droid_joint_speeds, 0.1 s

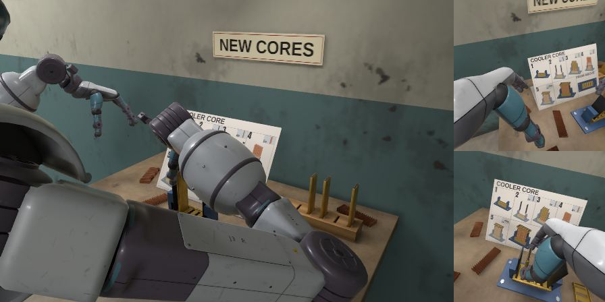R joints 85 35 -59 127 37 -88 84, 645 33 163, 2 36 -93, 100 -5 0, 32, tips 21 21 153, 22 93 155, 9 55 83. L joints 55 61 -6 119 73 -78 41, 663 334 254, 0 -42 -91, -100 0 0, 119, tips 21 14 152, 30 -130 154, 6 -130 154. Torso joints 415. Base. Camera -34 -603 612, 76 53 -38, 57 -82 -1

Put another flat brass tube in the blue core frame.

[0.00, 0.00, 0.00, 0.00, 0.00, 0.00, 0.00, 0.74, 0.000, 0.000, 0.000, 0.000, 0.000, 0.000, -0.010, 0.012, 0.030, 0.00, 0.00, 0.00, 0.00, 0.00, 0.00, 0.00, 0.00, 0.000, 0.000, 0.000, 0.000, 0.000, 0.000, 0.000, 0.000, 0.000, 0.000, 0.000, 0.000, 0.00]
